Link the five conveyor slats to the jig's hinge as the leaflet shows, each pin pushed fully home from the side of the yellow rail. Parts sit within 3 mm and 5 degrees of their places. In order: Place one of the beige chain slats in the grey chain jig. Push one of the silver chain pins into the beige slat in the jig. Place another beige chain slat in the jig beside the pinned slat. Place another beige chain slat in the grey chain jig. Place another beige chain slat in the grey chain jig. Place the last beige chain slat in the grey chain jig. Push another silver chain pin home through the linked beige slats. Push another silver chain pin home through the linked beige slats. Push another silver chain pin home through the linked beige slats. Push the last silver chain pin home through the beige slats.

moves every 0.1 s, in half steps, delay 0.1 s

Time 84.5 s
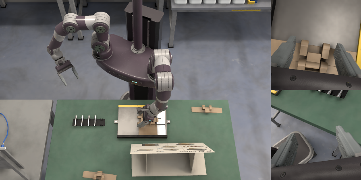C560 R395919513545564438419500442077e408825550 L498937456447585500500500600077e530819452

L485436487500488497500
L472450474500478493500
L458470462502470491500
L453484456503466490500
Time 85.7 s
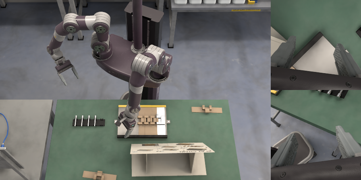C560 R395919513544564438419500442077e408825550 L471924428470593476436499577077e502806464

L452496420494464505500
L452496413491466506500
L454498407487468508500
L457498404486468509500
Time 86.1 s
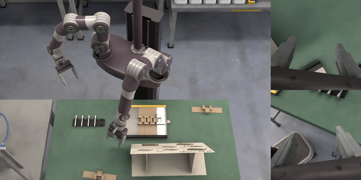C560 R395920513545564438419500442077e408825550 L459924407475589462417500556077e496814461

L459498400483468510500e494576505
L460498399481468509500
Re493496500 L460496399480468507500e494548501
L460494399480468507500
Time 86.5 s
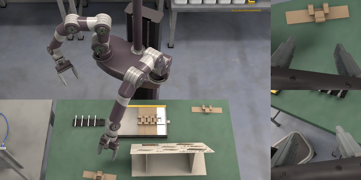C560 R395919513544564438419500442077e409825550 L449924386480582447406500534077e492829459

L459502400481468506500
L462508410480470503500
L471510421480474503500
L484518454488486503500
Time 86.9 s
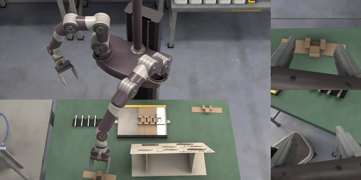C560 R395920513544564438419500442077e408825550 L442927370490576436401500515077e484846453

L497522483494496501500
L505514496
L506504499497500500500
hold
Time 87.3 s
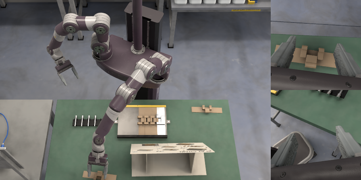C560 R395919513545564438419500442077e408825550 L441930367491575434401500513077e483851452

hold
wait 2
L504498501
hold
hold
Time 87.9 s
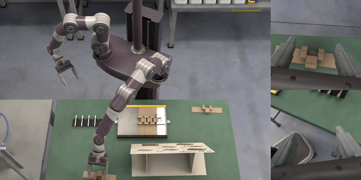C560 R395919513545564438419500442077e408825550 L441930367491574434401500513077e483851452

hold
L503506500
L503514500
L502528501
L503538502
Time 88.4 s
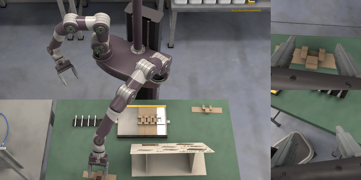C560 R395919513545564438419500442077e408825550 L441932367491574434401500513077e483854452

L502536501
L502530501
L502522501
L503516502
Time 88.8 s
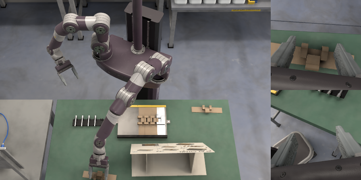C560 R395919513545564438419500442077e408825550 L441941367491574434401500513077e483860451

L502508501
hold
hold
hold
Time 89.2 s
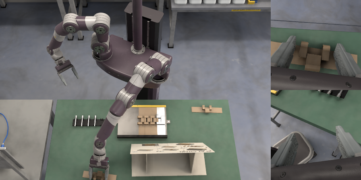C560 R395919513545564438419500442077e408825550 L441942367491574434401500513077e483861451

L504498501500500500468
hold
hold
hold
hold
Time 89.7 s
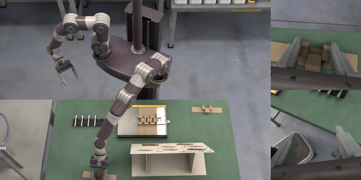C560 R395919513545564438419500442077e408825550 L441942367491574434401500513057e483861451

hold
L502486501
L500468503
L501444508500502500500
L501430518503504500500
L500438550508512499500
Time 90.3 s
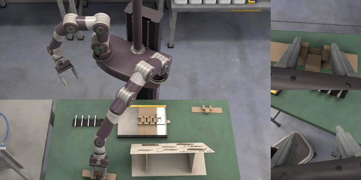C560 R395920513545564438419500442077e408825550 L441934368490574434401500514057e483851453

L500456582512520497500
L500476602512524497500
L500490612515526496500
L499496613516526495500
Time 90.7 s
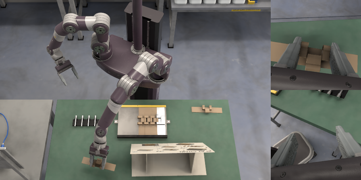C560 R395919513545564438419500442077e408825550 L440926386482579441404500529057e487835462

L499496613518526493500
L500496614518526493500
L502496616515528493500
L509496613512530494500
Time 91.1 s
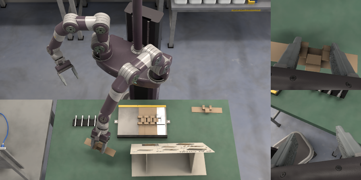C560 R395920513545564438419500442077e408825550 L440925413475586455413501549057e488824471

L518498607511534495500
L531500597508536496500
L540500584504536498500
L548502570500538503500
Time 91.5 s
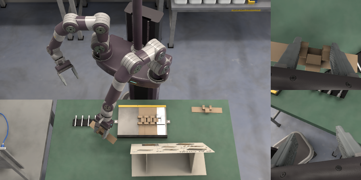C560 R395920513545564438419500442077e408825550 L444924431469588465426501567057e495817480

L555504557499538504500
L560504547497536508500
L563504539496536509500e558500523
L565504533496536509500e548496508
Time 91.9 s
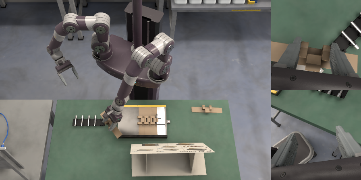C560 R395919514545564438419500442077e408825550 L455925442457586473447500585057e509818487

Re500502500 L564504527496534509500e536490492
L564504527496534512500
L565504530496534512500
L566504531499534512500
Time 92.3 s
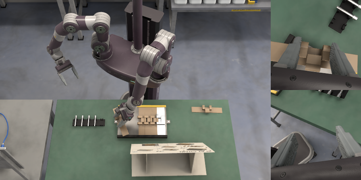C560 R395919513545564438419500442077e408825550 L471926449443580484474500596057e517817485

L565502530499534512500
L560510529499534512500
L553518526500530510500
L534524515501518506500
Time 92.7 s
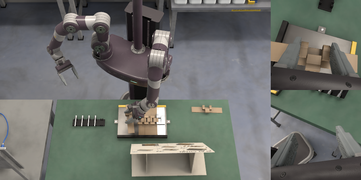C560 R395919514545564438419500442077e408825550 L482927455435575497495500600057e525819478

L514526505
L503518502
L502506501500500500500
hold
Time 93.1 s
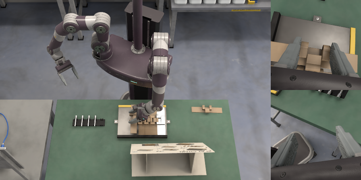C560 R395919513545564438419500442077e408825550 L485932456433574501501500600057e526823475

hold
L502498501
hold
L500500500
L497506500
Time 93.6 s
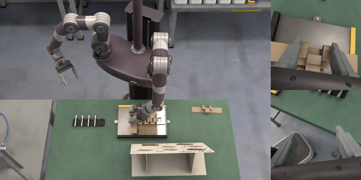C560 R395919514545564438419500442077e408825550 L485932456433574500501500600057e526823475

L497510500
L499510502
L499508502e499506492
L497508500e498506489
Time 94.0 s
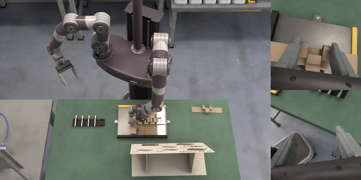C560 R395919514545564438419500442077e408825550 L484934456433574501501500600057e525824474

L497510500e497508490
L499510502e499508492
L500510500e499508487
L500510500e499508487
